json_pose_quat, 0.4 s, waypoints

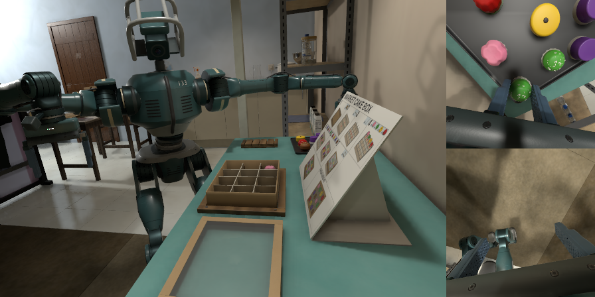R 397 -338 163, 0 0 -100, -1 -100 0, 110. L 245 769 59, 0 1 -100, -98 -18 0, 34. Base. Camera 1153 -169 373, -90 32 -29, 36 93 -9
{"right": {"position": [0.397, -0.338, 0.163], "rotation": [0.000, -1.000, 0.004, -0.001], "gripper": 0.110}, "left": {"position": [0.245, 0.769, 0.059], "rotation": [0.003, -0.769, 0.639, 0.005], "gripper": 0.034}, "base": [0.000, 0.000, 0.000]}

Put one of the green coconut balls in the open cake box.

{"left": {"position": [0.285, 0.715, 0.112], "rotation": [0.003, -0.768, 0.641, 0.005], "gripper": 0.033}}
